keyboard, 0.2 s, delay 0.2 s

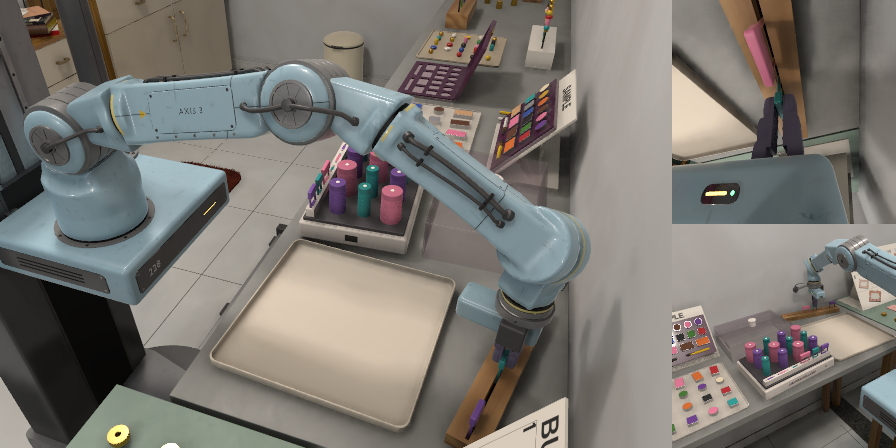R 232 576 461, -1 100 0, 84 0 -55, 7. Camera 633, 0 61 79, 100 0 0

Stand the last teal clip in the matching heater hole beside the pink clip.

> a9 r39 w18 q1 x7
